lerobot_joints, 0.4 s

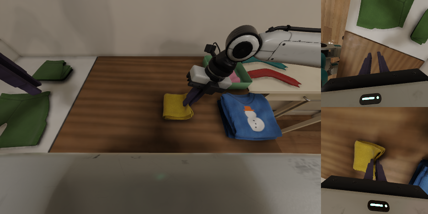R joints 96 48 -98 118 98 -70 69, 394 -114 40, 0 28 -96, -1 -96 -28, 8. L joints 124 79 -99 115 105 -107 -23, 360 386 178, 4 0 -100, 87 50 4, 22. Torso joints 268. Base. Head 0 58. Camera 138 0 422, 53 0 -85, 0 -100 0
{"right_j1.pos": 96.1, "right_j2.pos": 48.3, "right_j3.pos": -98.1, "right_j4.pos": 118.3, "right_j5.pos": 97.6, "right_j6.pos": -69.8, "right_j7.pos": 68.9, "right_grip.pos": 7, "left_j1.pos": 124.0, "left_j2.pos": 79.5, "left_j3.pos": -99.3, "left_j4.pos": 114.9, "left_j5.pos": 104.6, "left_j6.pos": -107.3, "left_j7.pos": -23.1, "left_grip.pos": 18, "t1.pos": 268.5, "forward.pos": 0.0, "left.pos": 0.0, "turn_left.pos": 0.0, "pan.pos": 0.1, "tilt.pos": 58.3}

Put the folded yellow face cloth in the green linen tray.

{"right_j1.pos": 98.9, "right_j2.pos": 45.2, "right_j3.pos": -95.6, "right_j4.pos": 116.6, "right_j5.pos": 101.1, "right_j6.pos": -73.6, "right_j7.pos": 70.5, "right_grip.pos": 4, "left_j1.pos": 124.0, "left_j2.pos": 79.5, "left_j3.pos": -99.3, "left_j4.pos": 115.0, "left_j5.pos": 104.5, "left_j6.pos": -107.2, "left_j7.pos": -23.2, "left_grip.pos": 18, "t1.pos": 268.6, "forward.pos": 0.0, "left.pos": 0.0, "turn_left.pos": 0.0, "pan.pos": 0.1, "tilt.pos": 58.3}
